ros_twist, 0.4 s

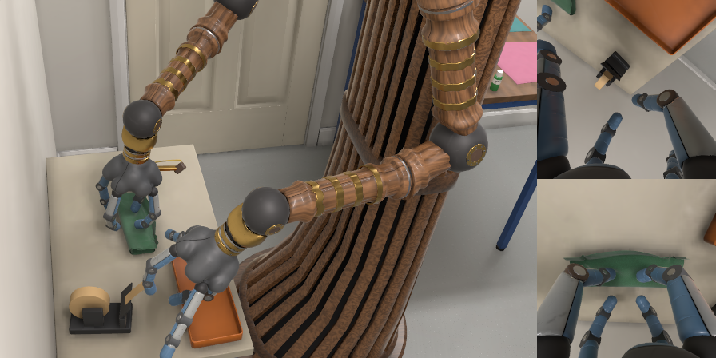R 547 5 36, 17 2 -99, 63 77 12, 60, tips 0 -40 179, 37 1 177, 0 39 179, -40 0 179. L 504 361 176, 60 -11 -79, -78 13 -61, 33, tips 0 27 179, 141 0 162, 0 -25 178, -142 0 161. Base. Camera 613 1172 1213, -25 -70 -67, -96 25 10

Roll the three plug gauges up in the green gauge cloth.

right_twist: {linear: {x: 0.029, y: 0.003, z: 0.044}, angular: {x: 0.00, y: 0.00, z: 0.00}}
right_gripper: {position: 0.060}
right_thumb: {thumb_x: 0.000, thumb_y: 0.000, thumb_z: 0.000}
right_index: {index_x: 0.003, index_y: -0.002, index_z: 0.002}
right_middle: {middle_x: 0.000, middle_y: 0.000, middle_z: 0.000}
right_ring: {ring_x: 0.000, ring_y: 0.000, ring_z: 0.000}
left_twist: {linear: {x: 0.000, y: 0.000, z: 0.000}, angular: {x: 0.00, y: 0.00, z: 0.00}}
left_gripper: {position: 0.033}
left_thumb: {thumb_x: 0.000, thumb_y: 0.000, thumb_z: 0.000}
left_index: {index_x: 0.000, index_y: 0.000, index_z: 0.000}
left_middle: {middle_x: 0.000, middle_y: 0.000, middle_z: 0.000}
left_ring: {ring_x: 0.001, ring_y: 0.000, ring_z: 0.001}
cmd_vel: {linear: {x: 0.000, y: 0.000}, angular: {z: 0.000}}
